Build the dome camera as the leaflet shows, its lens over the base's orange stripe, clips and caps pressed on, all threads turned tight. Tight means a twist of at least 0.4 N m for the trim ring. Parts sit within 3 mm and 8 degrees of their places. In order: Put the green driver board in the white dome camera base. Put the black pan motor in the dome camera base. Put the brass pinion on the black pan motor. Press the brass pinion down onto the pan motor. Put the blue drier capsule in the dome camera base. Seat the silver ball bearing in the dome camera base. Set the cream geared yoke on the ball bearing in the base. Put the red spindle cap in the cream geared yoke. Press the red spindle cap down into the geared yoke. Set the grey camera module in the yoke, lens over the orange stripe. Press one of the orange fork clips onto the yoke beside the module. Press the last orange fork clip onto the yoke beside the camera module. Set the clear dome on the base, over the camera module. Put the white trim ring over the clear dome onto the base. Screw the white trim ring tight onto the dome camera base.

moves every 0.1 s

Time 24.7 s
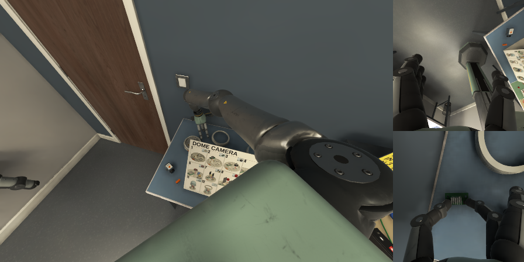C552 R508686406524597505508503400025t500478645i523593637m500521647r477593637e521579344 L390575262500600499586501551126t500576645i523426647m500426647r477426647e376501189

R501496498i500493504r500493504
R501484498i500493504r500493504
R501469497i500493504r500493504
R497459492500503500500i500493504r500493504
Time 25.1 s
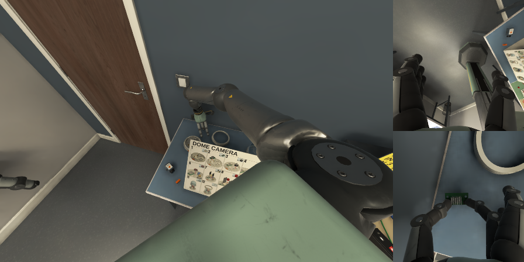C552 R508679405524597505508504400025t500478645i523584642m500521647r477584642e527573347 L391575262500600499586501551126t500576645i523426647m500426647r477426647e377501189

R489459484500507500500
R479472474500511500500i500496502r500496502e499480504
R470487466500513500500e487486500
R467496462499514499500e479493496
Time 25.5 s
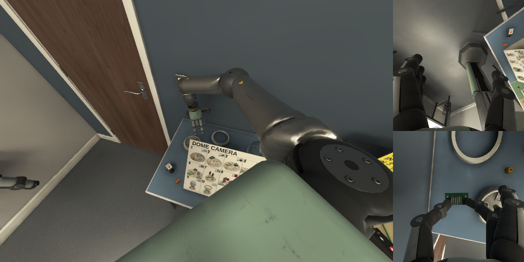C552 R499667395524597502493504400025t500478645i523579645m500521647r477579645e529563350 L390575262500600499586501551126t500576645i523426647m500426647r477426647e376500189

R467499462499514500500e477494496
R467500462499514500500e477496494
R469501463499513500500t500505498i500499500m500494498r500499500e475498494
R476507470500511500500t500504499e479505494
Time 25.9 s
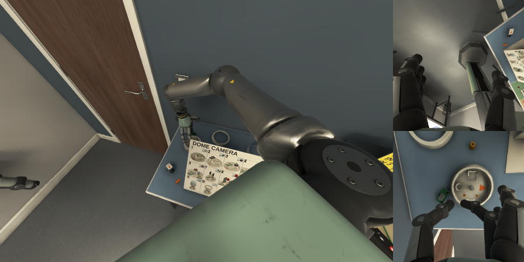C552 R485667379525597496473503404009t500483643i523578645m500511644r477578645e521560348 L391575262500600499586501551126t500576645i523426647m500426647r477426647e376500189

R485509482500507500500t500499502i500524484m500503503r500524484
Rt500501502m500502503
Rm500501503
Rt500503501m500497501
